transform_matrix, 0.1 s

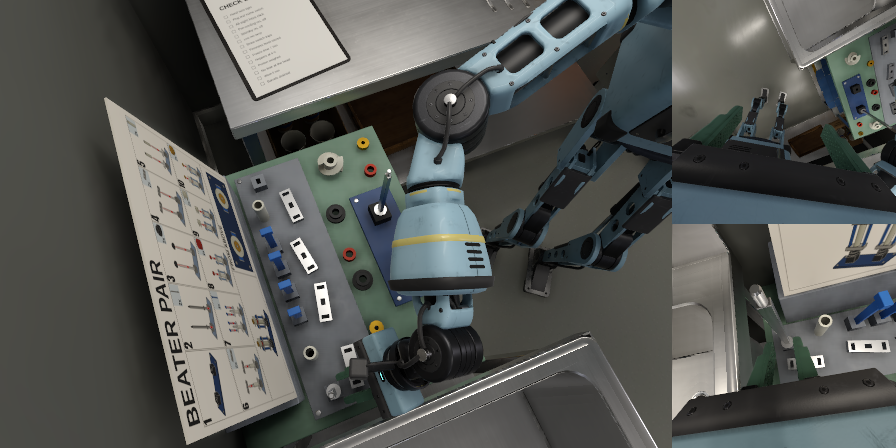R 634 -465 905, 41 -47 -78, -75 -66 0, 26. L 360 -62 1255, 0 0 -100, 0 -100 0, 110. Base. Camera 623 -480 1629, -31 -13 -94, -34 94 -1
right matrix: 0.517 -0.754 0.406 0.634 -0.590 -0.657 -0.469 -0.465 0.620 0.003 -0.784 0.905; gripper: 0.026
left matrix: 1.000 -0.002 -0.001 0.360 -0.002 -1.000 0.004 -0.062 -0.001 -0.004 -1.000 1.255; gripper: 0.110
base: 0.000 0.000 0.000

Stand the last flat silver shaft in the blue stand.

right matrix: 0.512 -0.759 0.402 0.637 -0.594 -0.651 -0.473 -0.469 0.620 0.003 -0.784 0.899
left matrix: 1.000 -0.001 -0.001 0.360 -0.001 -1.000 0.004 -0.061 -0.001 -0.004 -1.000 1.255
